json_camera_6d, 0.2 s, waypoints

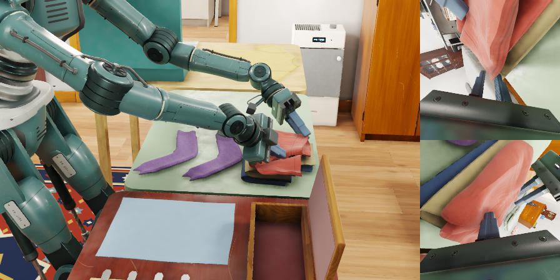R 173 33 1371, 63 37 69, 12 -92 38, 0. L 251 -15 1470, 53 77 -34, 5 37 93, 22. Base. Camera 1414, 0 -90 -43
{"right": {"position": [0.173, 0.033, 1.371], "rotation": [-0.769, 0.149, 0.622, 0.125, -0.919, 0.375], "gripper": 0.000}, "left": {"position": [0.251, -0.015, 1.470], "rotation": [-0.846, 0.510, -0.156, 0.055, 0.374, 0.926], "gripper": 0.022}, "base": [0.000, 0.000, 0.000]}

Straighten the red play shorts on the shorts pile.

{"right": {"position": [0.173, 0.035, 1.371], "rotation": [-0.770, 0.148, 0.620, 0.128, -0.917, 0.378], "gripper": 0.000}, "left": {"position": [0.251, -0.017, 1.470], "rotation": [-0.846, 0.510, -0.155, 0.055, 0.373, 0.926], "gripper": 0.022}, "base": [0.000, 0.000, 0.000]}
